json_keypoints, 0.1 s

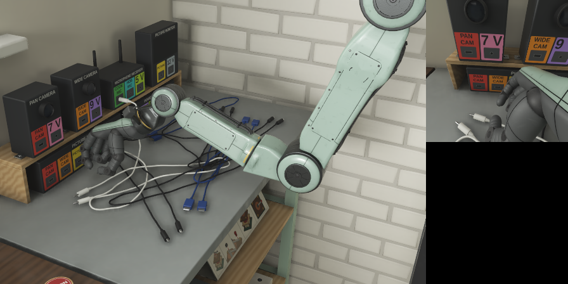R 690 137 45, 13 52 -85, 97 -25 0, 11, tips 22 35 129, 24 77 131, 8 53 89, -14 48 80. Base. Camera -47 1004 707, 39 -80 -46, -90 -45 2
{"arm": {"points": [674.4, 75.4, 146.3, 675.2, 141.1, 44.7, 704.9, 133.5, 44.7], "thumb": [22.1, 35.3, 128.7], "index": [23.6, 77.4, 130.6], "middle": [7.6, 52.7, 89.5], "ring": [-13.8, 48.2, 79.6]}, "base": [0.0, 0.0, 0.000]}

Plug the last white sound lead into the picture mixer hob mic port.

{"arm": {"points": [676.9, 76.7, 144.7, 676.5, 142.7, 43.3, 706.0, 135.0, 42.8], "thumb": [22.8, 35.4, 128.7], "index": [23.6, 77.4, 130.5], "middle": [7.4, 52.9, 89.0], "ring": [-13.8, 48.2, 79.7]}}
